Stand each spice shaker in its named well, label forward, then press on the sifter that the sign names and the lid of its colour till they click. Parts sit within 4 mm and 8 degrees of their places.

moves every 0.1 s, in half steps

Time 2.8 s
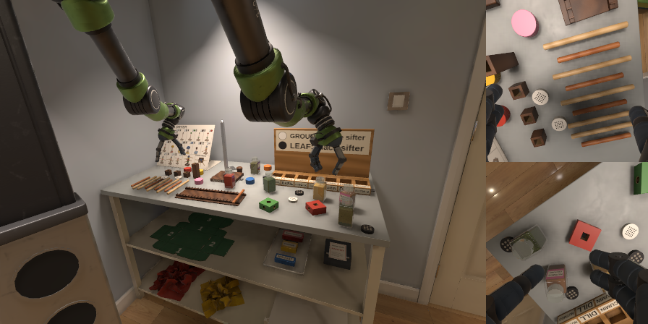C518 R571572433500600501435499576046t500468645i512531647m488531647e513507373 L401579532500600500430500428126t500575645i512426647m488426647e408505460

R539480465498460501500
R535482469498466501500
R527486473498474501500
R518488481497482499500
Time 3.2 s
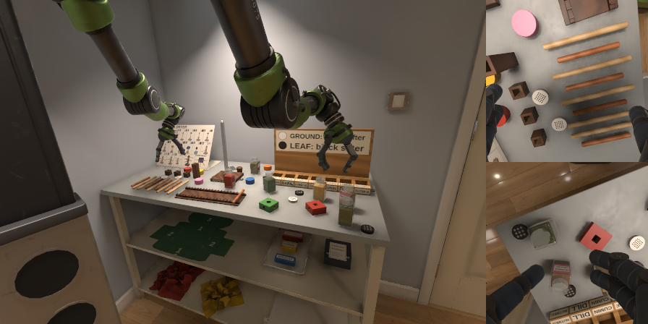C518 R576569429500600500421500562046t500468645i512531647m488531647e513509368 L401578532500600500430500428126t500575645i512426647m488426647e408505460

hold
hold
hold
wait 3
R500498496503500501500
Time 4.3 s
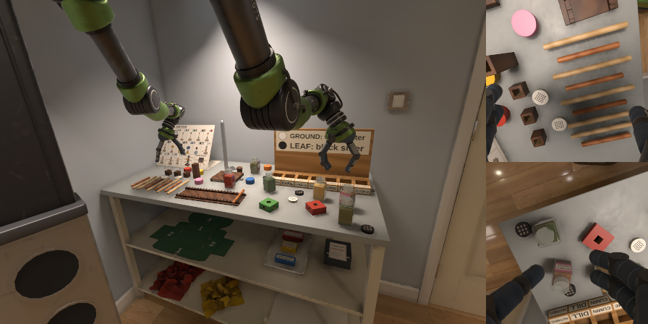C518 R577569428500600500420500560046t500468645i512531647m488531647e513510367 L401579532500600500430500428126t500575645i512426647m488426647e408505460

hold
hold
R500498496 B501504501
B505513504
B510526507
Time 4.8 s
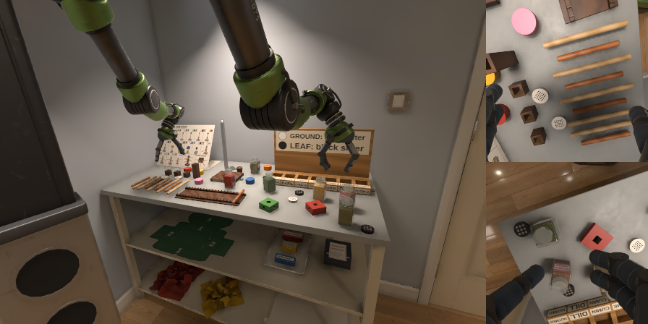C518 R576569429500600500419500559046t500468645i512531647m488531647e512510369 L400578533500600500431500428126t500575645i512426647m488426647e407505462

B515538510
B518548513
B520554515
B521556516
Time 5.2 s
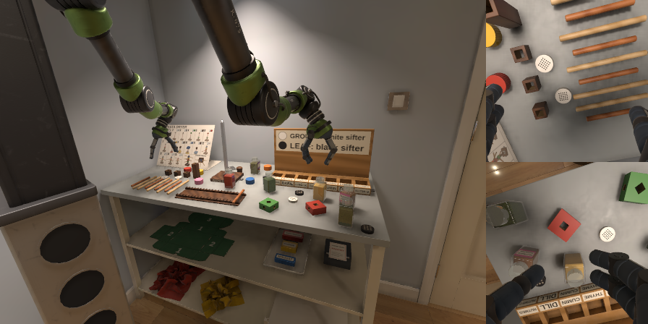C518 R567569449500600500418500557046t500468645i512531647m488531647e503510390 L388578547500600500433500426126t500575645i512426647m488426647e395504479

B520554515
B518549513
B514540511
B511529508
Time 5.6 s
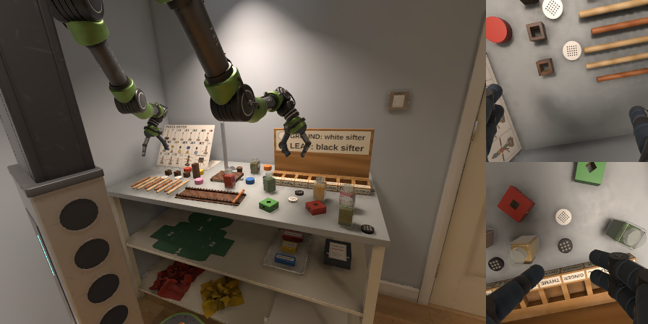C518 R551569478500600499415500553046t500468645i512531647m488531647e492510411 L367579569500600499436500423126t500575645i512426647m488426647e380505496

B506516505
hold
hold
hold
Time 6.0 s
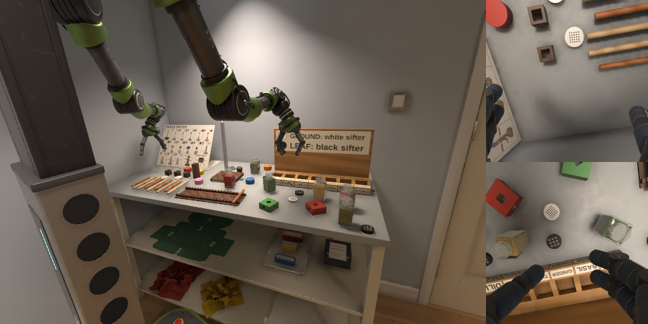C518 R548569482500600500415500553046t500468645i512531647m488531647e490510416 L364579571500600499437500422126t500575645i512426647m488426647e377506499

hold
hold
hold
R498504501 L498506501
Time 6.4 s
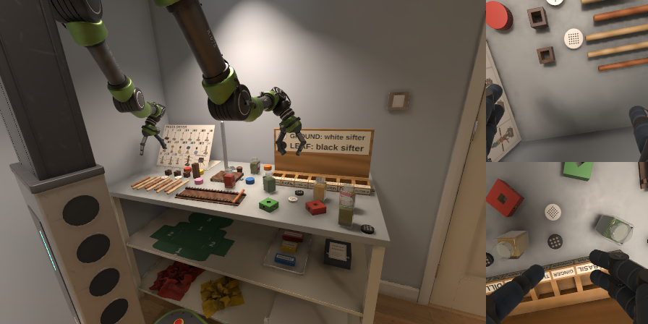C518 R549569482500600500415500553046t500468645i512531647m488531647e490510416 L364578571500600500437500422126t500575645i512426647m488426647e377505500

R500516496e503514501 L500514496e501516502
R503534492e503532501 L503530492e501532502
R503552492e503548503 L503548492e502546504
R502564495e502552505 L502562495e501548508
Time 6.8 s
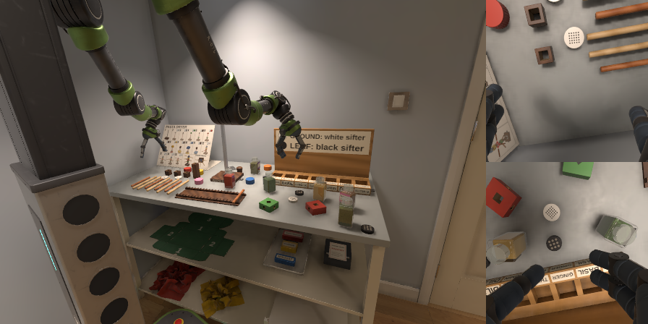C518 R548574482500600500415500553046t500468645i512531647m488531647e490514416 L364583571500600500437500422126t500575645i512426647m488426647e377509500

R499562498e502552505 L500562500e501548508
R498556501e502552504 L500558500e501550506
R497550499e502552504 L499550498e501554502
R499540498e502552504 L500538496e502556499
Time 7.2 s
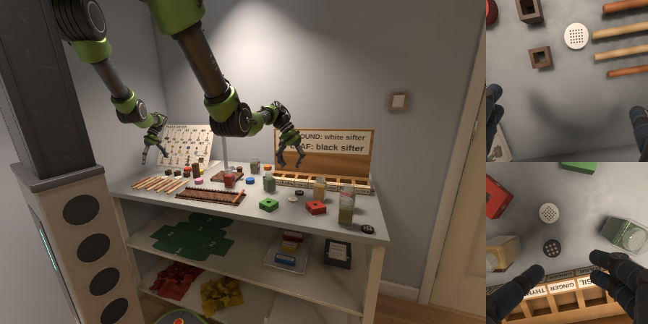C518 R548584482500600500415500553046t500468645i512531647m488531647e490523416 L364594571500600500437500422126t500575645i512426647m488426647e377518501

R500526496e501538502 L500522496e502540499
hold
hold
hold
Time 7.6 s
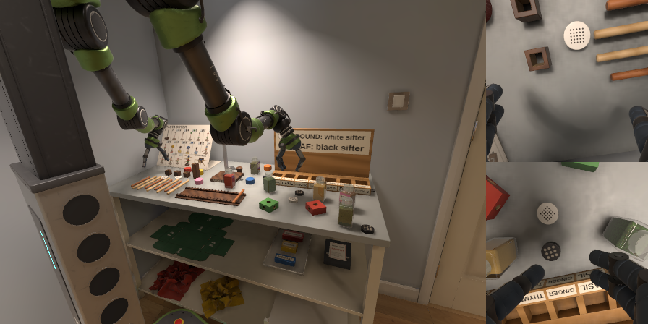C518 R548587482500600500415500553046t500468645i512531647m488531647e490529416 L364597571500600500437500422126t500575645i512426647m488426647e377523500

hold
L506496493507502501500t500492500i500508500m500508500
L514492487514506502500t500488500i500512500m500512500
L526488480523510503500t500489500i500511500m500511500
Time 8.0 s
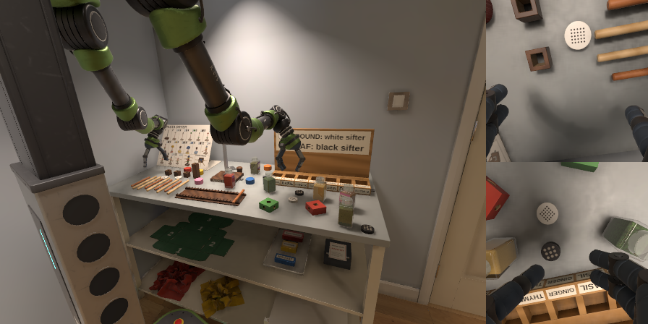C518 R548587482500600500415500553046t500468645i512531647m488531647e490528416 L365596571500600503436502423118t500568646i512433647m488433647e378525497

L536484473528516503500t500489500i500511500m500511500
L551484467528526503500t500489500i500511500m500511500
R500498496 L560484462522536506500t500489500i500511500m500511500
L566486462518544505500t500489500i500511500m500511500
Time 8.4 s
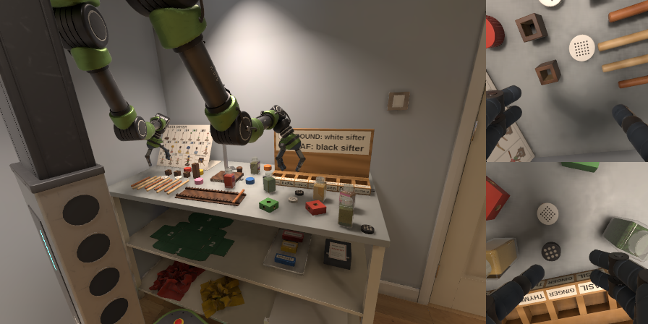C518 R548587482500600500415500553046t500468645i512531647m488531647e490528416 L372594567499598518427511433091t500555646i512446647m488446647e381534482

L568488461514546507500t500489500i500511500m500511500
L568490461507548506500t500489500i500511500m500511500
L570490460501548506500t500489500i500511500m500511500
L571490462496548506500t500489500i500512500m500512500
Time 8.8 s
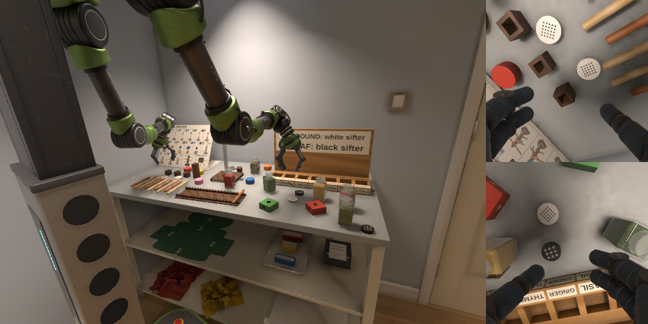C518 R548587482500600500415500553046t500468645i512531647m488531647e490528416 L383592561501597523411511456066t500542646i512459647m488459647e384539471

L571490462494548507500t500498500i500502500m500502500
L571490462492548506500t500494499i500505499m500505499
L569490463488548508500t500499500i500501500m500501500
L569492463485548506500t500495499i500504499m500504499
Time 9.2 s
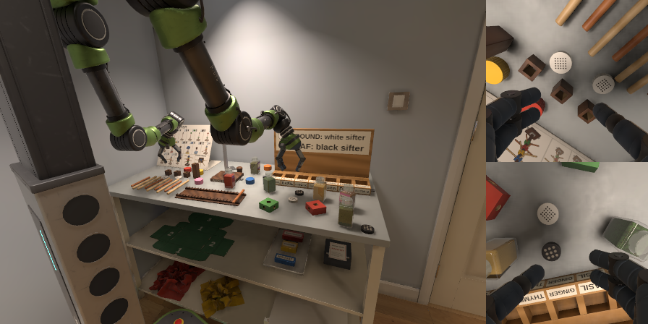C518 R548587482500600500415500553046t500468645i512531647m488531647e490528416 L395591555503598518402506482053t500535645i512465646m488465646e386540465

L567492464485548506500t500497500i500503500m500503500
L567492464485548506500i500502500m500502500
L567492464485548506500t500494499i500504500m500504500
L568492466487548506500t500498500i500501500m500501500
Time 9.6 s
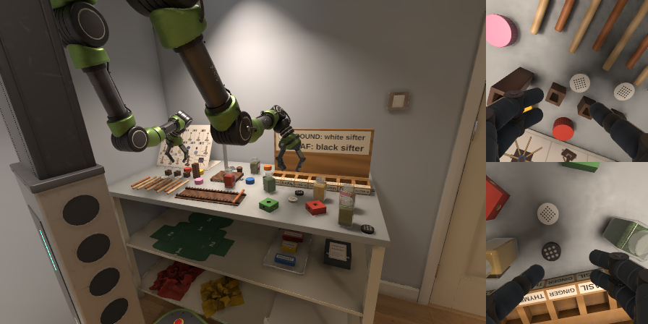C518 R548587482500600500415500553046t500468645i512531647m488531647e490528416 L405590550502600510400502506048t500533645i512468646m488468646e388540463

L570492465487548506500t500501500
L569490463489548505500
L571490462491548504500
L571490462494550501500
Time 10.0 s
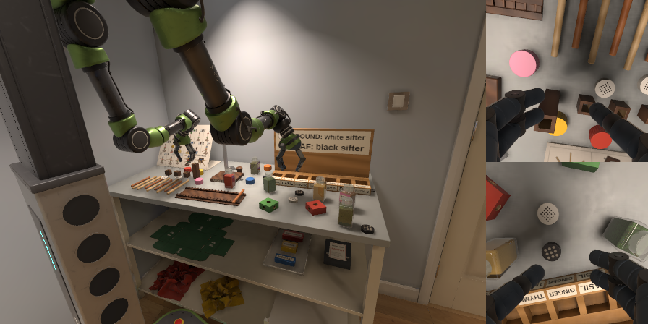C518 R548587482500600500415500553046t500468645i512531647m488531647e490528416 L418588543500600501407499536046t500532645i512469646m488469646e390540462

L573492461497550499500
L572492459499550498500
L570492460500550500500
L570492460500550500500
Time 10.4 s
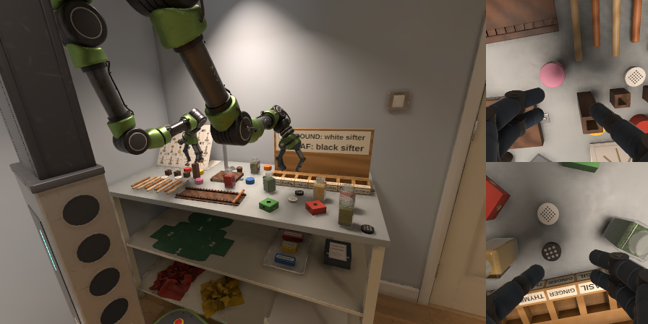C518 R548587482500600500415500553046t500468645i512531647m488531647e490528416 L429588538500600500419500558047t500532645i512469646m488469646e391541458

L571490462500550500500
L571492462499550498500
L571490462499550498500
L570492460499550498500
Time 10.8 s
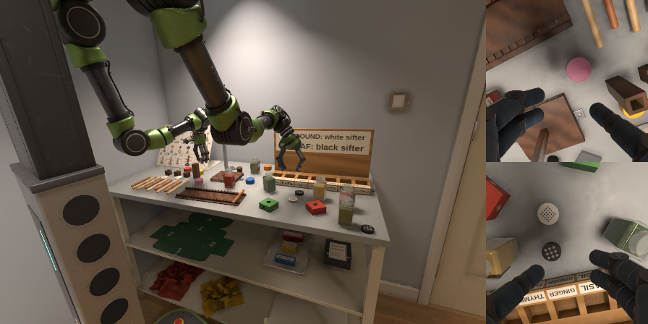C518 R549587482500600500415500553046t500468645i512531647m488531647e490528416 L442586531500600500442500581047t500532645i512469646m488469646e392541455

L572492459500550500500
L572492459500550500500
L572492459502550499500
L570492460499550498500
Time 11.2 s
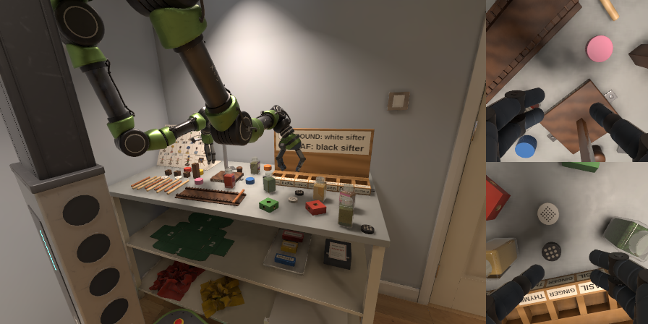C518 R549587482500600500415500553046t500468645i512531647m488531647e490528416 L453585525499600500464500593047t500532645i512469646m488469646e393541454

L570494460499550498500
L571494462499550498500
L573494461499550498500
L574496460499544498500
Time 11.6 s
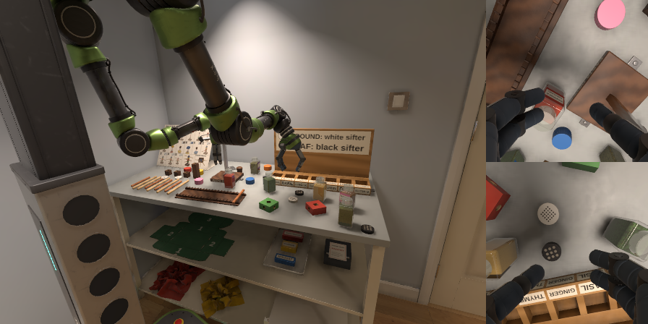C518 R549587482500600500415500553046t500468645i512531647m488531647e490528416 L466584518500600500496500600047t500532645i512469646m488469646e396541453

L573500461500538500500
L554508469502526499500
L534516478
L517518488499506498500
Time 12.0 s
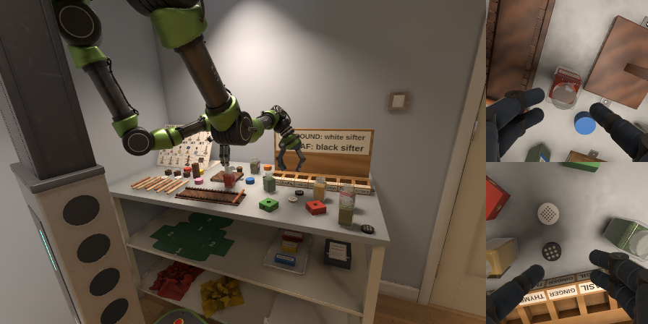C518 R549587482500600500415500553046t500468645i512531647m488531647e490528416 L476585513499600500514500599047t500532645i512469646m488469646e399540453

L508514494
L501510497499502498500
L499504498
hold
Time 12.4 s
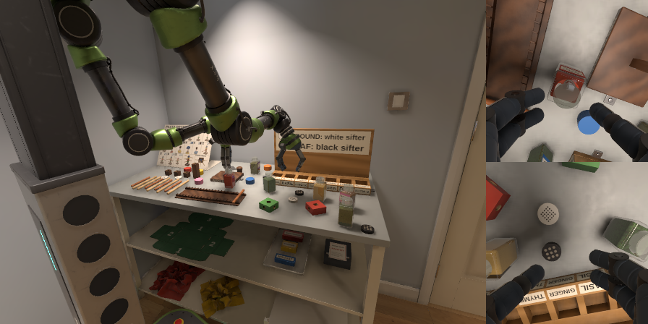C518 R549587482500600500415500553046t500468645i512531647m488531647e490528416 L477588512500600500515500599047t500532645i512469646m488469646e399540453

hold
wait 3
L497496497
hold
hold
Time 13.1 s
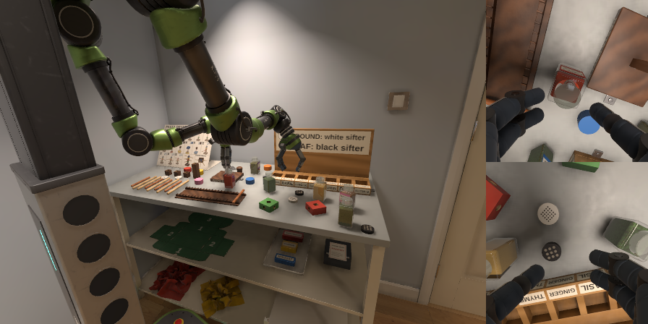C518 R549587482500600500415500553046t500468645i512531647m488531647e490528416 L477587512500600500515500599047t500532645i512469646m488469646e399540453

hold
L499500498
hold
L499502498
L500516500
L499534503501500502500
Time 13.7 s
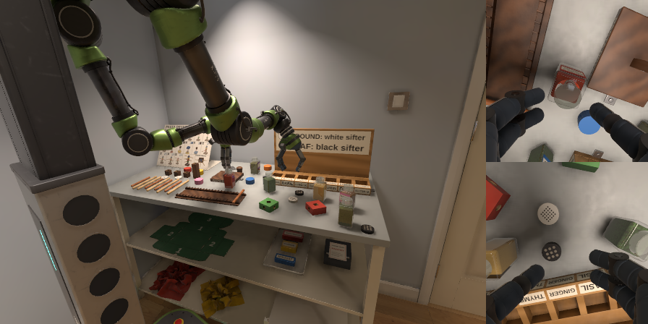C518 R549587482500600500415500553046t500468645i512531647m488531647e490528416 L477588512500600500515500599047t500532645i512469646m488469646e399540453

L499544503
L498544501t500496500i500504500m500504500
L499530498
L499516498t500495500i500505500m500505500
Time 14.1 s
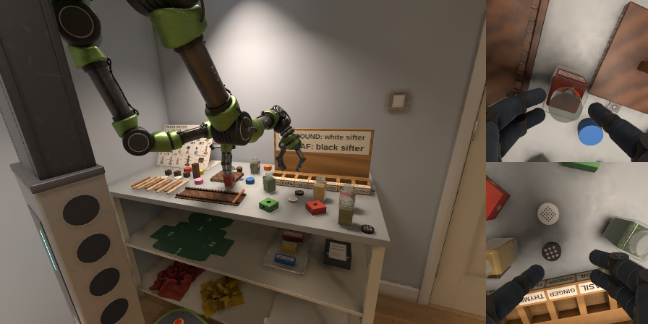C518 R549587482500600500415500553046t500468645i512531647m488531647e490528416 L477595513499600500515500599042t500530645i512471646m488471646e399540453

Lt500496500i500505500m500505500
Lt500496500i500505500m500505500
Lt500496500i500504500m500504500
Lt500496500i500504500m500504500
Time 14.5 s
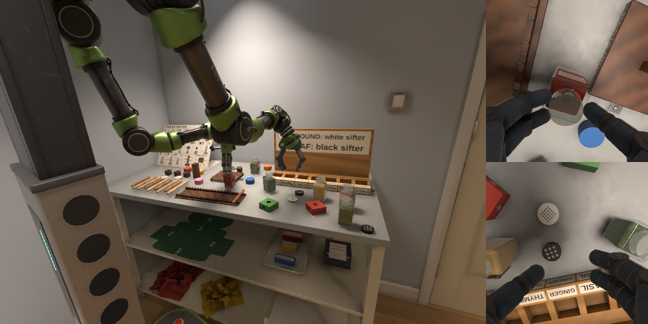C518 R549587482500600500415500553046t500468645i512531647m488531647e490528416 L478596512499600500515500599033t500526645i512476646m488476646e399540453

Lt500496500i500504500m500504500
Lt500501500i500499500m500504500
Lt500499500i500501500m500501500
Lt500495499i500504499m500502499
L497490499i500504499
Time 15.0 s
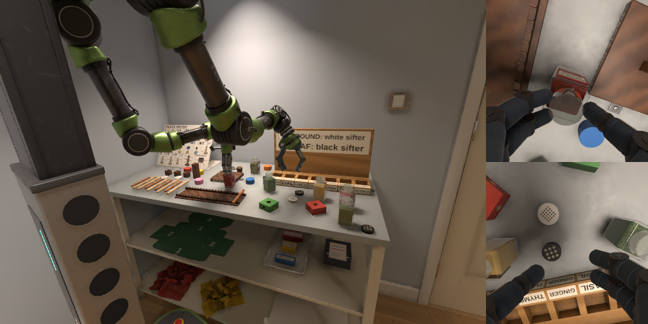C518 R549587482500600500415500553046t500468645i512531647m488531647e490528416 L478596512500600500515500599029t500524645i512477647m488478647e399540453

L497478499
L499456498t500496499m500503499
L499444498
L499450498
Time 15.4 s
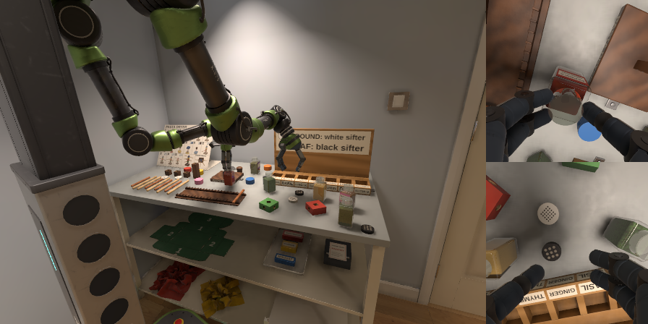C518 R549587482500600500415500553046t500468645i512531647m488531647e490528416 L477590513500600500515500599028t500523645i512477647m488478646e399540453

Li500504499
Lt500495498m500504499
Li500505499
hold
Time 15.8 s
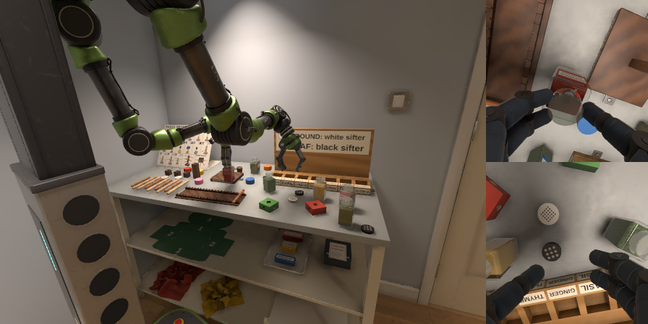C518 R549587482500600500415500553046t500468645i512531647m488531647e490528416 L477587512500600500515500599028t500523645i512477647m488478646e399540453

Lt500495499
R488492503500498500500 L494488501500498500500
R471484513500496500500 L484470503500496500500
R446476526500490500500 L469448509500494500500
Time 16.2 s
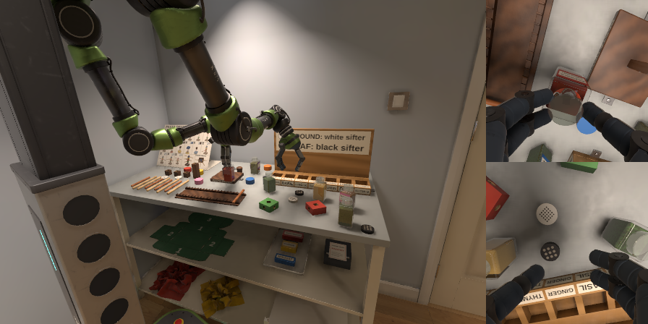C518 R547587482500600500414500552046t500468645i512531647m488531647e489529416 L477586513500600500514500599028t500523645i512477647m488478646e399540453

R420476542500484500500 L452430515500490500500
R404482549500480500500 L439416520500486500500
R400492551500480500500 L427406523500482500500
R418502541500482500500 L420402527500480500500
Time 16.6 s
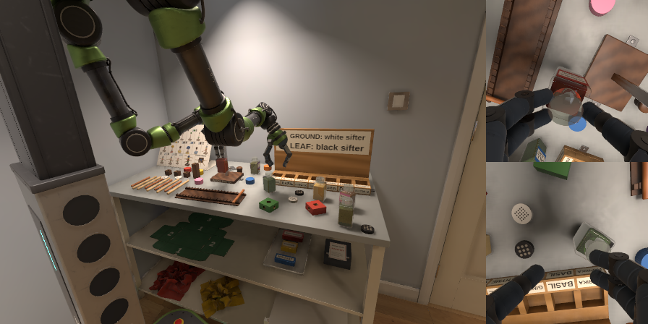C518 R533584490500600500410500543046t500468645i512531647m488531647e484529418 L468573516500600500507500600028t500523645i512477647m488478646e397541453

R447514528 L417400526500480500500
R473520514502492499500 L422406526500480500500
R489520505 L429418523498484501500
R494514501 L445438518498486501500
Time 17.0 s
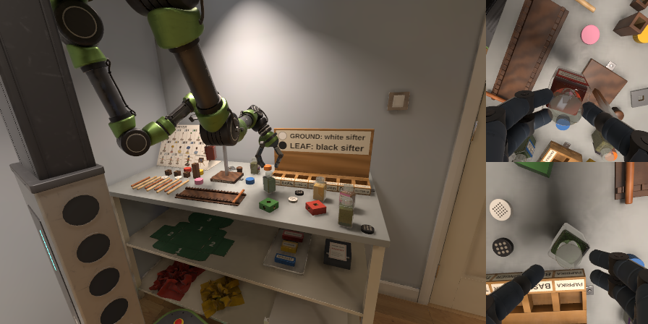C518 R527586494500600500408500538046t500468645i512531647m488531647e481529419 L456559520501600500497500600028t500523645i512477647m488478646e395541455

L459462512
L473482508501494502500
L484498503
L489504500
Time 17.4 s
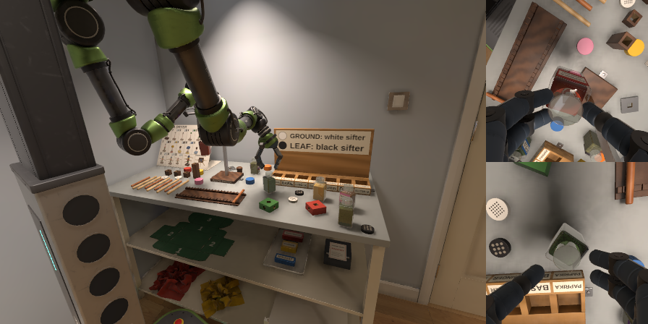C518 R526587494500600500407500538046t500468645i512531647m488531647e481529419 L449553523500600499492501600028t500523645i512477647m488478646e395541456

L493506499
L496504500
hold
hold
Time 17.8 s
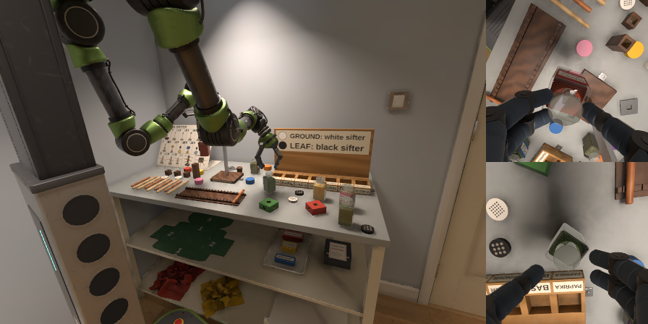C518 R526587494500600500407500538046t500468645i512531647m488531647e481529419 L449554523500600500492500600028t500523645i512477647m488478646e394541455

hold
R500516496
R500534496499500503500
R500546496
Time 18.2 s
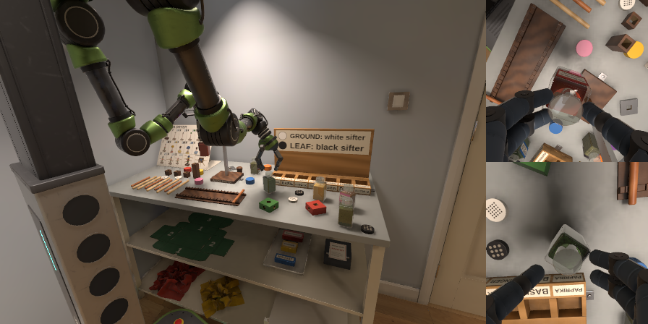C518 R526590494500600500407500538046t500468645i512531647m488531647e481529419 L449554523500600500492500600028t500523645i512477647m488478646e394541455

R499542498t500504500i500496500m500496500
R499528498i500495500m500495500
R499514498t500504500i500495500m500495500
R499504498t500504500i500495500m500495500
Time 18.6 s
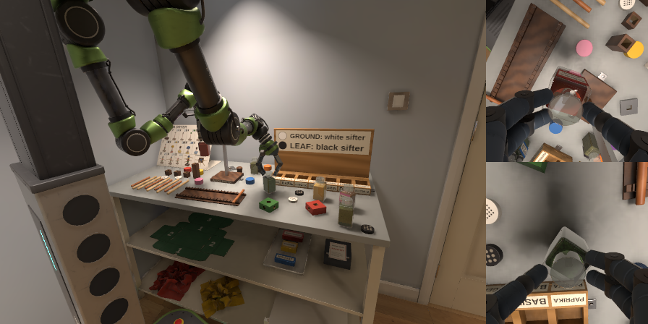C518 R526596494499600500407499538038t500472645i512527647m488527647e481529419 L449555523500600500492500600028t500523645i512477647m488478646e394541455

Rt500504500i500495500m500495500
Rt500504500i500495500m500495500
Rt500504500i500495500m500495500
Rt500504500i500495500m500501500
Rt500501500i500499500m500499500
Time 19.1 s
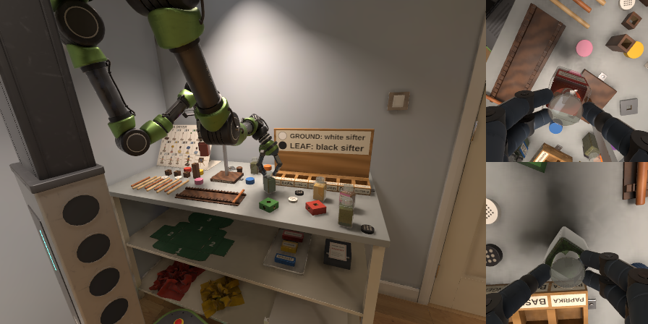C518 R526596494499600500407499538029t500476645i512522647m488522647e481529420 L449554523500600500492500600028t500523645i512477647m488478646e394541455

Rt500504499i500497499m500496499
R499498498t500505498i500496498
R499490498t500506498i500495498m500495498
R499478498m500496499
